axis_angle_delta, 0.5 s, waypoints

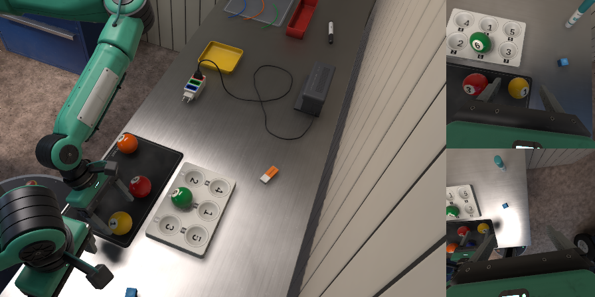R 627 -296 266, 0 0 -100, 0 -100 0, 110. L 573 -81 85, 50 -4 -86, -8 -100 0, 85. Camera 891 -445 927, -13 60 -79, 95 30 6

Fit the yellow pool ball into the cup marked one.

right position: 0.0 0.0 0.0; rotation: -0.75 -0.66 -0.02 0.1
left position: 0.1 0.1 -4.9
